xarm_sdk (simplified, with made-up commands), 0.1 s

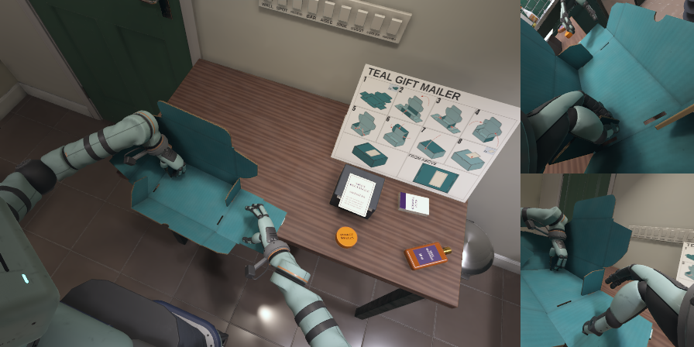R 461 -190 859, 16 68 -71, 89 22 41, 70, tips 13 -2 105, 18 81 106, 3 81 105. L 541 97 813, -4 25 -97, -15 96 25, 0, tips 15 -33 103, 17 -43 103, 5 -43 103. Base. Camera 176 -320 1686, 46 17 -87, 37 -93 2
right.set_servo_cartesian([461.2, -189.6, 858.6, 150.1, -34.8, 122.1])
right.set_gripper_position(743)
right.move_thumb(12.8, -2.3, 104.6)
right.move_index(18.1, 80.5, 105.5)
right.move_middle(3.5, 81.0, 105.2)
left.set_servo_cartesian([540.7, 96.6, 813.1, 165.4, 0.1, -171.1])
left.set_gripper_position(0)
left.move_thumb(15.5, -33.2, 103.1)
left.move_index(17.3, -42.6, 102.6)
left.move_middle(4.7, -43.3, 103.0)
base.move(0.0, 0.0, 0.0)

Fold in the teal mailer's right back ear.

right.set_servo_cartesian([456.5, -201.4, 860.1, 147.2, -33.3, 123.9])
right.set_gripper_position(740)
right.move_thumb(13.0, -1.8, 104.5)
right.move_index(18.0, 80.2, 105.5)
right.move_middle(3.5, 80.3, 105.2)
left.set_servo_cartesian([540.8, 98.0, 804.5, 165.0, -0.2, -171.1])
left.move_thumb(17.7, -62.6, 86.0)
left.move_index(16.3, -28.3, 95.3)
left.move_middle(3.9, -37.4, 100.0)
base.move(-0.1, 0.0, 0.0)
